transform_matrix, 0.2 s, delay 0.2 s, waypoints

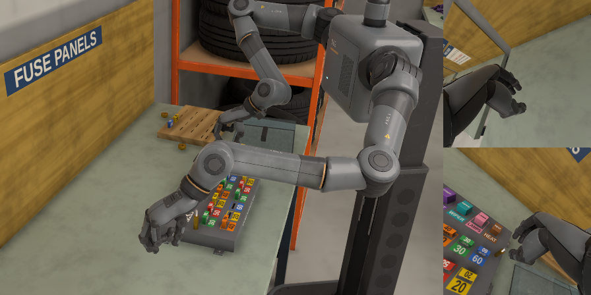R 430 -82 137, 6 -3 -100, 90 -43 7, 24, tips 16 26 123, 25 67 125, 6 67 124, -13 40 66. L 668 436 169, -1 1 -100, -98 -17 1, 30, tips 17 -24 124, 26 -70 125, 6 -70 124, -13 -40 67. Base. Camera 739 1327 872, -18 -87 -46, -98 18 5
right matrix: 0.430 0.901 0.058 0.430 0.903 -0.429 -0.030 -0.082 -0.002 0.066 -0.998 0.137; gripper: 0.024; thumb: 0.016 0.026 0.123; index: 0.025 0.067 0.125; middle: 0.006 0.067 0.124; ring: -0.013 0.040 0.066
left matrix: 0.174 -0.985 -0.011 0.668 -0.985 -0.174 0.014 0.436 -0.016 0.008 -1.000 0.169; gripper: 0.030; thumb: 0.017 -0.024 0.124; index: 0.026 -0.070 0.125; middle: 0.006 -0.070 0.124; ring: -0.013 -0.040 0.067
base: 0.000 0.000 0.000

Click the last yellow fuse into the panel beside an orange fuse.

right matrix: 0.419 0.905 0.072 0.469 0.908 -0.417 -0.041 -0.172 -0.007 0.083 -0.997 0.132; thumb: 0.016 0.027 0.123; index: 0.026 0.068 0.124; middle: 0.006 0.068 0.124
left matrix: 0.166 -0.986 -0.008 0.667 -0.986 -0.166 0.015 0.437 -0.016 0.005 -1.000 0.168; gripper: 0.031; thumb: 0.017 -0.023 0.124; index: 0.025 -0.071 0.125
base: 0.000 0.000 0.001
